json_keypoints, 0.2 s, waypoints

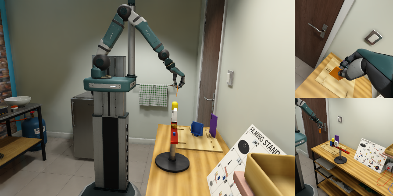R -27 508 324, -10 -5 -99, 2 100 -5, 0, tips 15 40 124, 24 53 125, 6 53 125. Base. Camera 1244 457 511, -97 -12 -21, -13 99 2
{"arm": {"points": [-14.4, 514.1, 443.5, -27.1, 498.4, 324.8, -26.7, 518.4, 323.8], "thumb": [14.9, 40.2, 124.0], "index": [24.1, 52.7, 125.1], "middle": [6.0, 53.1, 125.0]}, "base": [0.0, 0.0, 0.000]}

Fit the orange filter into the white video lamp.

{"arm": {"points": [-12.2, 487.5, 496.8, -24.9, 468.5, 378.6, -24.5, 489.1, 377.0], "thumb": [17.1, 57.6, 117.1], "index": [21.4, 45.0, 122.1], "middle": [5.7, 45.4, 121.0]}, "base": [-0.4, 0.0, 0.000]}
